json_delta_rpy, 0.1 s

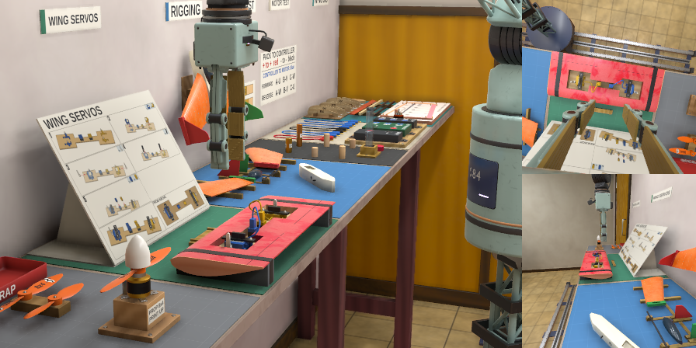R 858 250 187, 0 0 -100, 61 79 0, 70. Base. Camera 1275 1694 504, -31 -92 -23, -95 32 0

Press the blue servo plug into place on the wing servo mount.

{"done": true}
